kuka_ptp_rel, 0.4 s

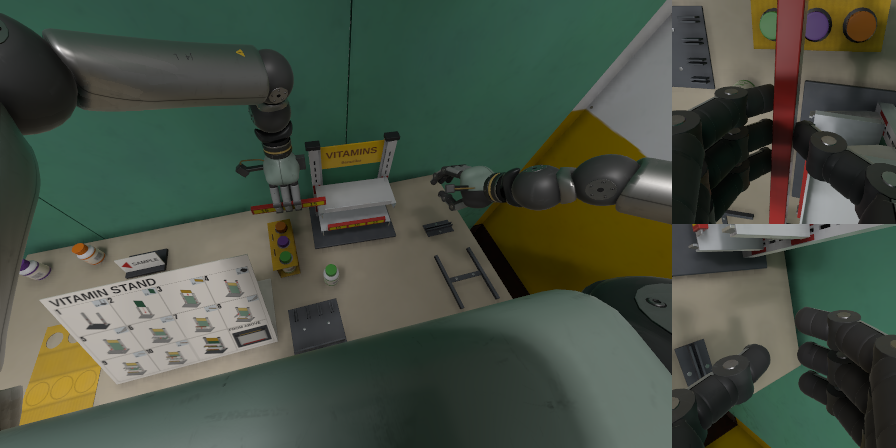R joints 58 100 -81 133 -24 -20 108, 481 -390 282, 68 16 -72, 73 -7 68, 16, tips 0 -18 145, 23 16 147, 0 16 147, -23 16 147. L joints 106 2 -119 77 -70 31 -20, 531 8 270, -18 3 -98, 98 -7 -18, 5, tips 0 12 144, 23 -11 146, 0 -11 146, -23 -10 146. Torso joints 922. Base. Camera 123 -20 785, 52 -12 -84, -23 -97 0

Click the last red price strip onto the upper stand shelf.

R: PTP_REL {A1 0.03, A2 -0.01, A3 0.06, A4 0.23, A5 -0.12, A6 -0.24, A7 0.11}
L: PTP_REL {A1 0.05, A2 0.27, A3 0.06, A4 0.33, A5 0.05, A6 -0.12, A7 0.06}
L: GRIP(0.0)
SET_base({forward -0.9, left -99.6, turn_left -0.02})
